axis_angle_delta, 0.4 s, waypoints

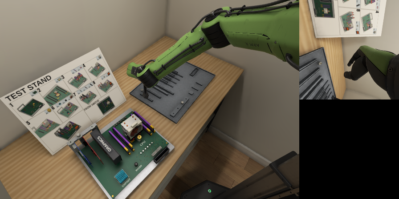R 171 -724 143, -57 -52 -64, 67 -74 0, 12, tips 15 28 124, 15 65 126, 6 43 74, -10 40 66. Base. Camera 390 -117 730, -25 -57 -78, -91 41 0

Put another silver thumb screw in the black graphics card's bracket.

position: 0.1 0.0 -10.5; rotation: 0.89 -0.43 0.15 0.1; thumb: 0.0 0.0 0.0; index: 0.0 0.0 0.0; middle: 0.0 0.0 0.1; ring: 0.0 0.0 0.0
base: 0.0 0.0 0.0
